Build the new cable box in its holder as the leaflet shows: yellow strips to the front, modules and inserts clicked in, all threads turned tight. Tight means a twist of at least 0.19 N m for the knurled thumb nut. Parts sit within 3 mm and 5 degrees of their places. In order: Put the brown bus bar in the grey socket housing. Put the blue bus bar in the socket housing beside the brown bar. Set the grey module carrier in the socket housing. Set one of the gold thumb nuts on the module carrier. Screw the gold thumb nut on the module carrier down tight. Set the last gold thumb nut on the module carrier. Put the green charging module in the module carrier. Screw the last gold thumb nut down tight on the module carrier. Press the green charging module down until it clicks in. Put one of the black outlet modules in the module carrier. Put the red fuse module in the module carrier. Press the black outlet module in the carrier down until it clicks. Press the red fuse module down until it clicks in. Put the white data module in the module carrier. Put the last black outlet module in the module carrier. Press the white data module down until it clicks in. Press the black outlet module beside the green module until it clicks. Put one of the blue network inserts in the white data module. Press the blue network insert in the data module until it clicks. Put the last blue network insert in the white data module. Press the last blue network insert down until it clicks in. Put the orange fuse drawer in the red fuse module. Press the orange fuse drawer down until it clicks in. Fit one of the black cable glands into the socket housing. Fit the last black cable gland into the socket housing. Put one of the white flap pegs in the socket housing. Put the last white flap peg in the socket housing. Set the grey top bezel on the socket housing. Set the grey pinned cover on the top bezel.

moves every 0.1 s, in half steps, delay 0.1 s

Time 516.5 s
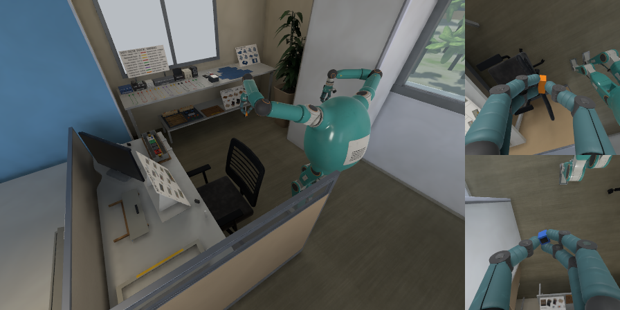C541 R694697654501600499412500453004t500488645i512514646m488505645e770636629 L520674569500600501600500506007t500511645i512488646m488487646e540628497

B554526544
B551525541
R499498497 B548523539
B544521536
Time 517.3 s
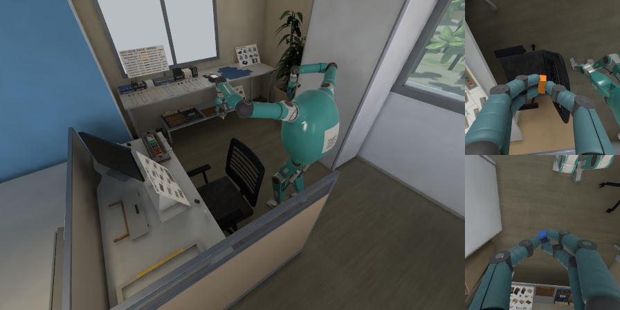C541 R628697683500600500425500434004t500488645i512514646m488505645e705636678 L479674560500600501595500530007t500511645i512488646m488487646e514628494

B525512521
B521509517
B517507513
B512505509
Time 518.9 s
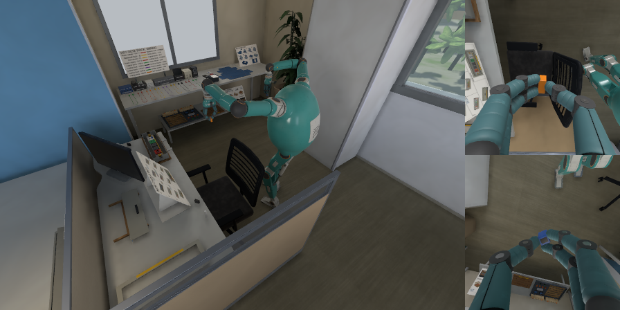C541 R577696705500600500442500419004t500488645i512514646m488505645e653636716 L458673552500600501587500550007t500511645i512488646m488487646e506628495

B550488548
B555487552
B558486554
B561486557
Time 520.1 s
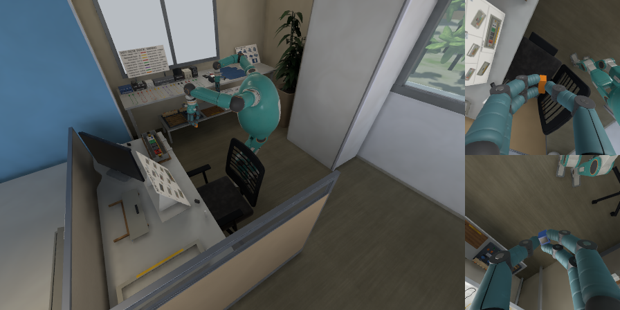C541 R455697726500600500492500400004t500488645i512514646m488505645e518636774 L433673534499600500548500588007t500511645i512488646m488487646e504628510

B569485566
B569485565
B567485563
B566485562
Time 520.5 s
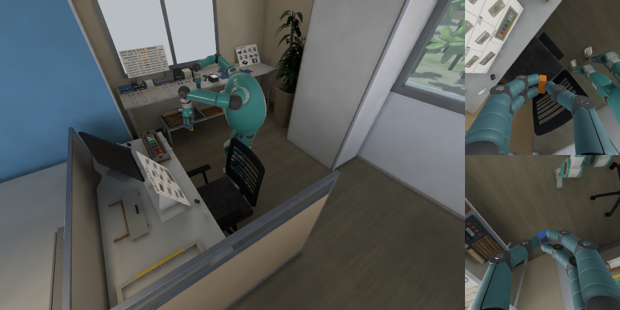C541 R409696717500600500513500401004t500488645i512514646m488505645e460636777 L427673524499600500529500596007t500511645i512488646m488487646e501628515

B563485560
B560486557
B557487554
B554487551
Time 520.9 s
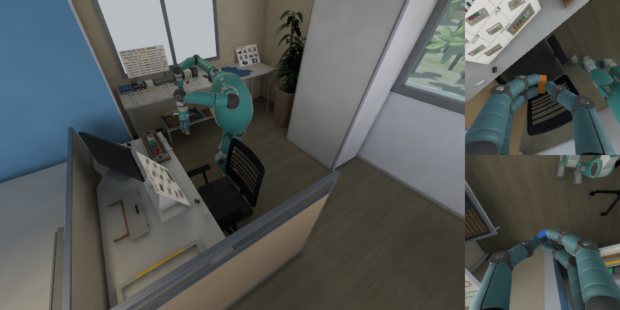C541 R370697700500600500530500405004t500488645i512514646m488505645e409636768 L423673514500600500511500599007t500511645i512488646m488487646e497628519

B550488548
B546489543
B542490539
B538490536
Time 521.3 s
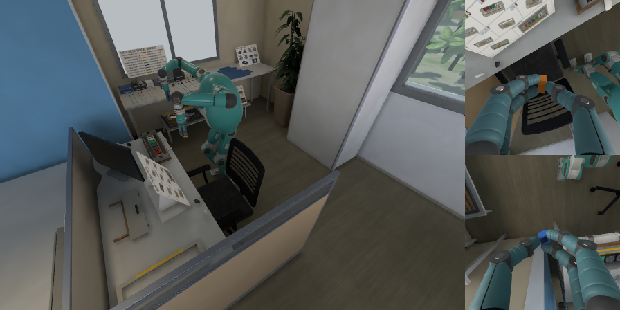C541 R342697683500600500544500410004t500488645i512514646m488505645e369636755 L421674506500600500497500600007t500511645i512488646m488487646e494628521

B533491532
B528492527
B523494522
B518495517
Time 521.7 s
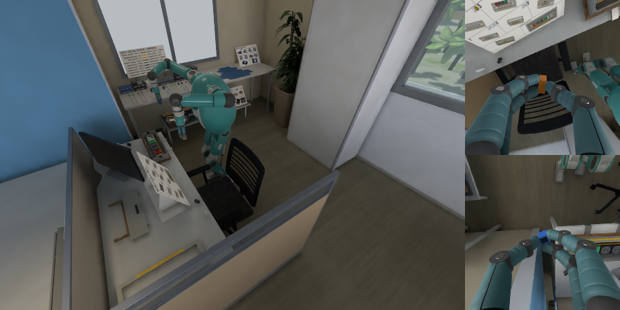C541 R325697669500600500552500415004t500488645i512514646m488505645e344636743 L420674500500600500487500599007t500511645i512488646m488487646e492628523

B513497512
B507498507
hold
hold
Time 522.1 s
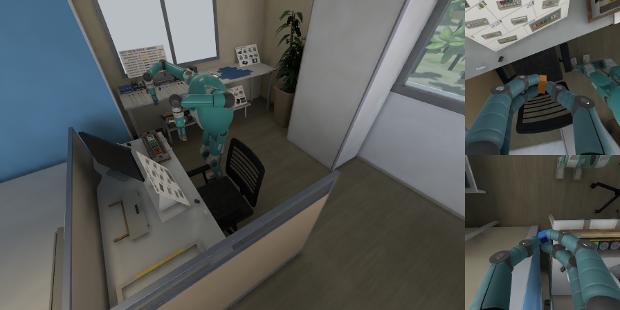C541 R320697664500600500555500416004t500488645i512514646m488505645e334636737 L420674498500600500484500599007t500511645i512488646m488487646e491628523

hold
hold
hold
R495516476500502500500
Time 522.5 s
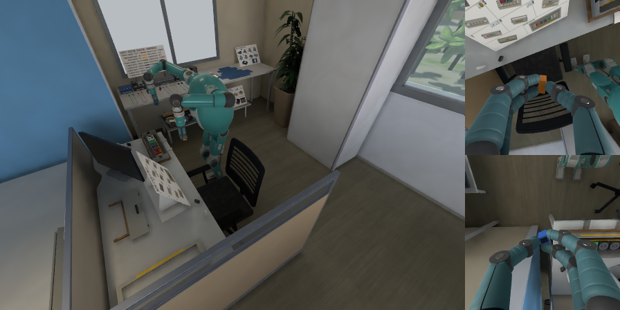C541 R321696664500600500555500416004t500488645i512514646m488505645e334636737 L421673499500600500484500599007t500511645i512488646m488487646e491628523

R491532453500504500500
R485546431500506500500
R483554415500508500500
R484558409500508500500t500511495i500486494m500499500
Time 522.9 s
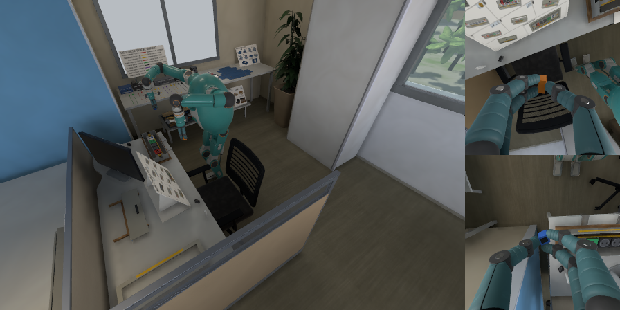C541 R318704652500600500552500414004t500488645i512514646m488505645e329641728 L421673499500600500484500599007t500511645i512488646m488487646e491628523

R483558411499508502500t500513494i500485494m500498500
R483558411499508502500t500514493i500484493m500496499
R483558411499508502500t500515493i500483493
R482558408499508502500
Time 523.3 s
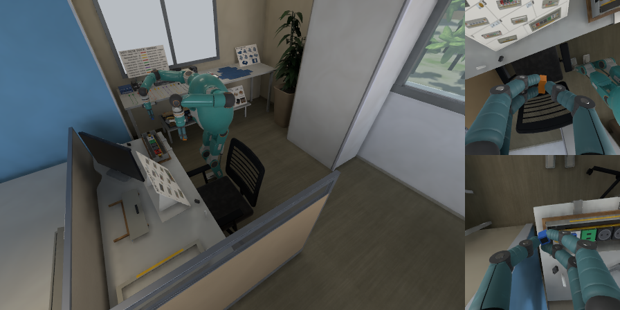C541 R314717633501600501546501411003t500489645i512514646m488504646e321650708 L421673499500600500484500599007t500511645i512488646m488487646e491628523

R482556408499508502500i500483492
R483558411499508502500
R484558414499508502500
R486560426497508501500
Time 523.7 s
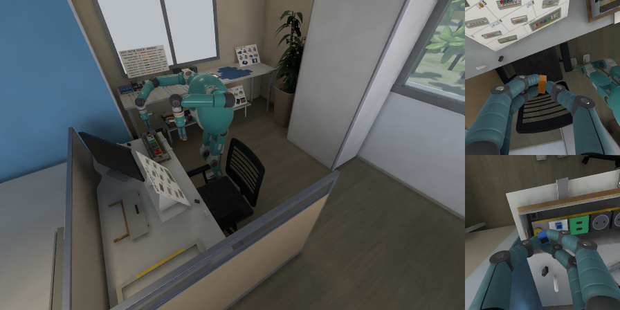C541 R310730613501600501540501408003t500489645i512514646m488504646e321659687 L421673499500600500484500599007t500511645i512488646m488487646e491628523

R489558444497506501500
R494544471
R496528491
R497512501t500512494i500484493m500499499
